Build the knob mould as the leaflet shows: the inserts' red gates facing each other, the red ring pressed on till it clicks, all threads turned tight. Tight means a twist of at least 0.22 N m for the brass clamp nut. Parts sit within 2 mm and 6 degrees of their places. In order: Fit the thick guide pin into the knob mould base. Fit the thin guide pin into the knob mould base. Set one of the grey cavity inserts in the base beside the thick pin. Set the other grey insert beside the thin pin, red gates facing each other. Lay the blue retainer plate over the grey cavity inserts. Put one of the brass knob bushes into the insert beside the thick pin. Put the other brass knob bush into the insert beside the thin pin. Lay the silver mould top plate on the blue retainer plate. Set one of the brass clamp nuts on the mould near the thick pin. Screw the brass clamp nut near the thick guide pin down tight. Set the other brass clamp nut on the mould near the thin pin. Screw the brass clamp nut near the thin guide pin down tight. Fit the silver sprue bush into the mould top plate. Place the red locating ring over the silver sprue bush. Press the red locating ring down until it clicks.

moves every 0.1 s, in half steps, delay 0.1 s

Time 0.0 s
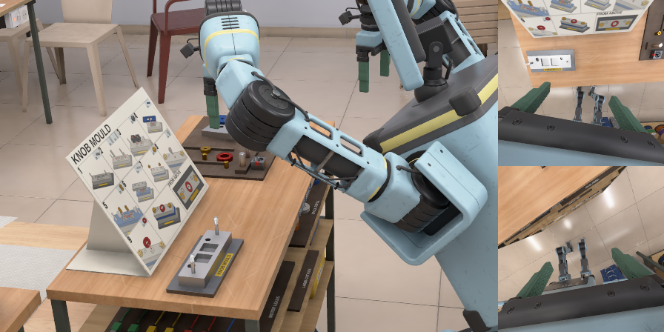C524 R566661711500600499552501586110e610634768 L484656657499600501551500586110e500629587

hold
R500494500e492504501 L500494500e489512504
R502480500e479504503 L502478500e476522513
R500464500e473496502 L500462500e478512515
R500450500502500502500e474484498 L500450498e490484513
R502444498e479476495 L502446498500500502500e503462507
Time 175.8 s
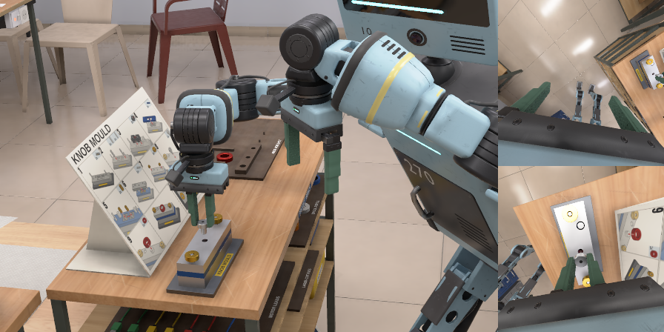C524 R467704626500600500404500527022e487663699 L520638544499600500456500590110e584619519

hold
R502502500
hold
hold
R498508500
R498518500
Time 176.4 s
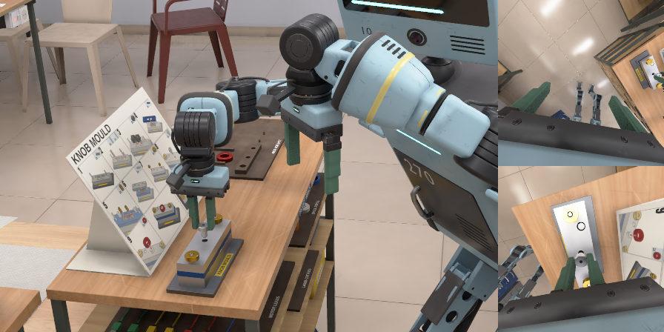C524 R467705626500600500404500528022e487663699 L520638544499600500456500590110e584619519

R500522500
R500522500
R500524500
R500522500
R500514500
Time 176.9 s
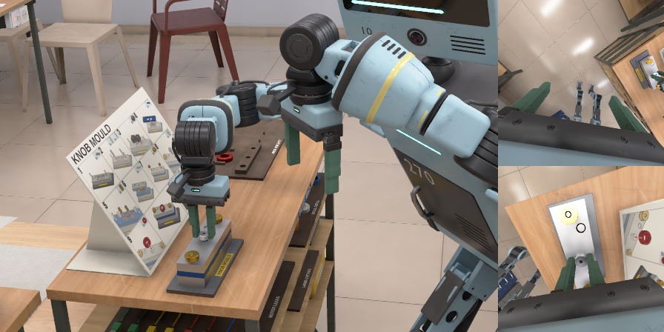C524 R467711626500600500404500527022e487666699 L520638544499600500456500590110e584619519

hold
hold
hold
R500506500500500500514
hold
hold
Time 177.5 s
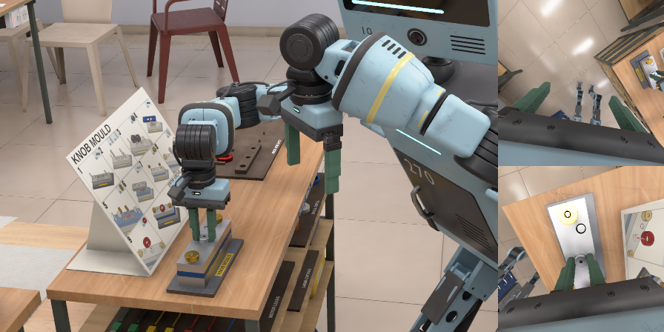C524 R467712626500600500404500527037e487667699 L520638544499600500456500590110e584619519

hold
R500490500
R500474500
R499466506500500500526
R500472514
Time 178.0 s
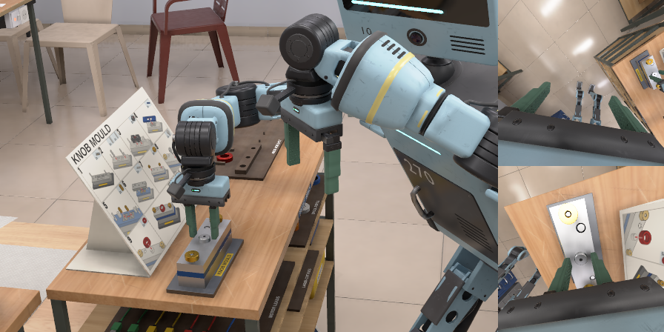C524 R467708626500600500404500528039e487665700 L520638544499600500456500590110e584619519

R501484535
R502494557
R505500578e511498572
R504500594e519494590
R504500606e528494599
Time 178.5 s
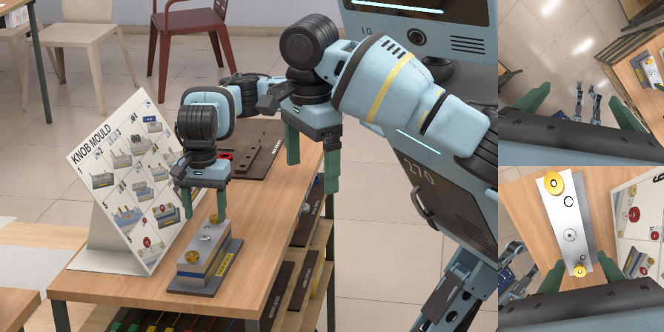C524 R468706643499600500404499528062e490664715 L520638544499600500456500590110e584619519

R506502610
R504500608
R504500606
R504500608
R504500608
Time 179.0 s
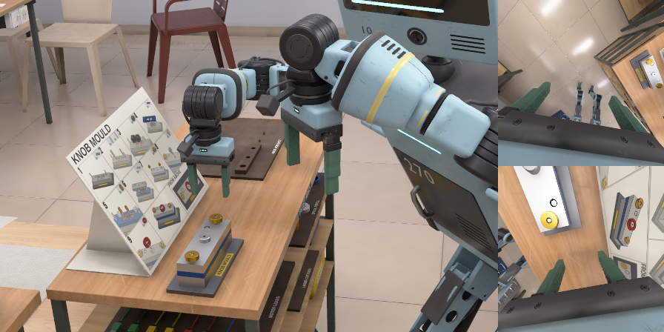C524 R470706672500600500404500527062e501663741 L520638544499600500456500590110e584619519

R504500608
R506500606
R504500606
R504502608
R504500608
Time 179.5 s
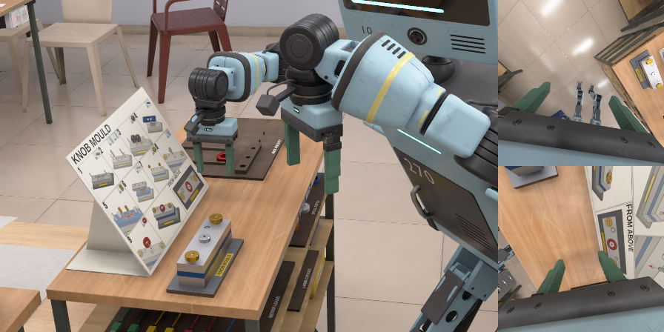C524 R471706701500600500404500527062e519659760 L520638544499600500456500590110e584619519

R504500608
R504500608
R504500608e565484536
R504500606e560490529
R504500606e555490522
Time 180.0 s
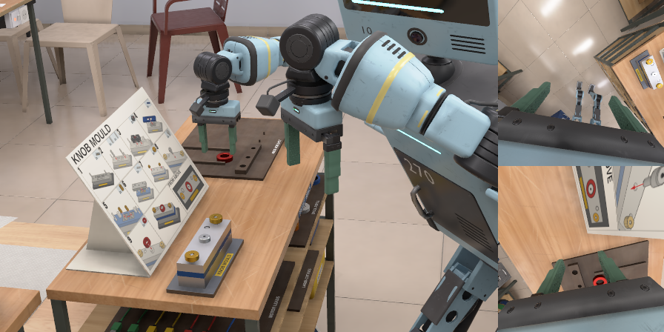C524 R472706730500600500404500527062e538655771 L520638544499600500456500590110e584619519

R504502608e554492520
R504506608
R503516591
R504538569500500500500
R500546542
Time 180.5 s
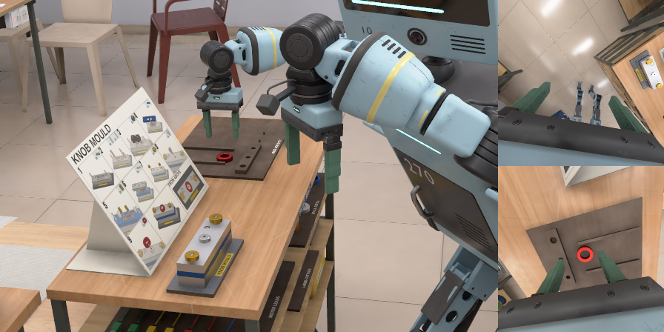C524 R474710756500600500404500527062e548653775 L520638544499600500456500590110e584619519

R499542520
R499530506
R500516500
R500508498
hold
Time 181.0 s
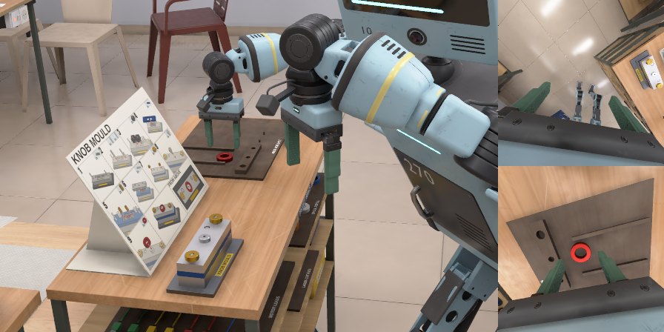C524 R474717759500600500404500527062e548653775 L520638544499600500456500590110e584619519

hold
R500500500
hold
R500506500
R500516500
R500524500
R500528500
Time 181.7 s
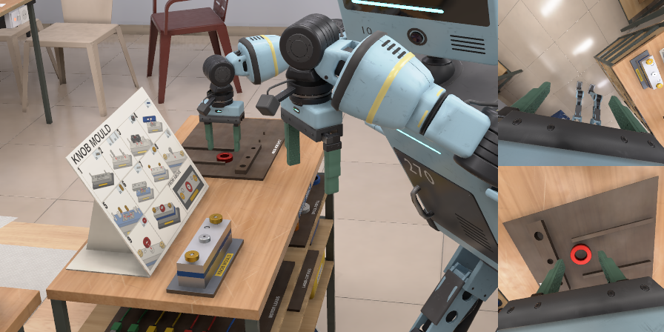C524 R474720758500600500404500527062e548653774 L520638544499600500456500590110e584619519

R500528498
R500524500
R500516500
hold
hold
